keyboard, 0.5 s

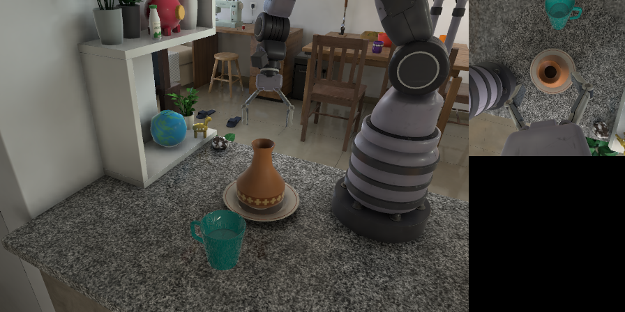R 74 293 660, -3 90 -43, -100 1 9, 80. Camera 493, 1 49 87, 100 -2 0

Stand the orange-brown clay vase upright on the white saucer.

> d2 r37 w18
